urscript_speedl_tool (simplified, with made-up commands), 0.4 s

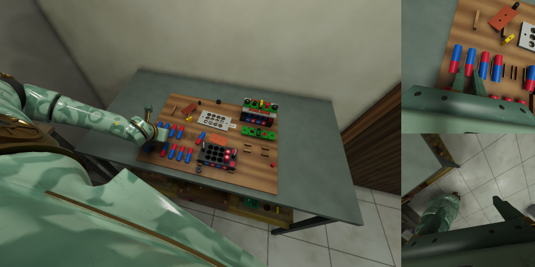R 526 462 -54, 0 100 0, 84 0 -54, 110. L -161 581 408, 14 83 54, 97 0 -25, 17. Base. Head 32 55. Camera 607, 0 82 58, 100 0 0

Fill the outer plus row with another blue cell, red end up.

right: speedl(in_tool([0.000, 0.000, 0.000, 0.00, 0.00, 0.00]), a=5)
right: rq_move(0)
left: speedl(in_tool([0.036, 0.032, -0.058, -0.03, -0.23, -0.10]), a=5)
left: rq_move(255)
set_base([0.000, 0.000, 0.000])
set_head([0.00, 0.00])
